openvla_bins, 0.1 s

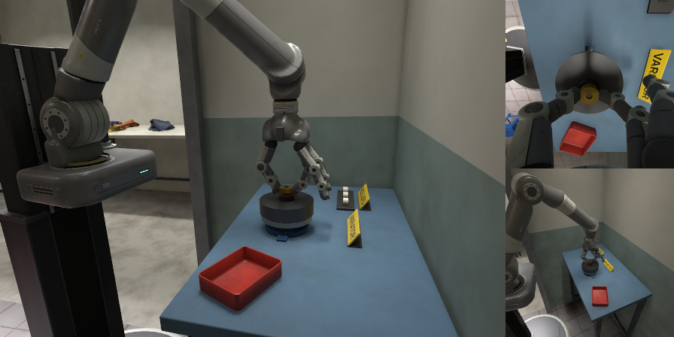R 83 41 780, 4 97 26, 95 4 -31, 24, tips 0 -26 175, 30 95 176, 0 22 177, -30 96 176. Base. Camera 361, -4 -96 -26

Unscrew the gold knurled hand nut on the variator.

128 128 128 125 88 117 16 128 128 128 128 128 128 128 128 128 128 128 128 128 128 128
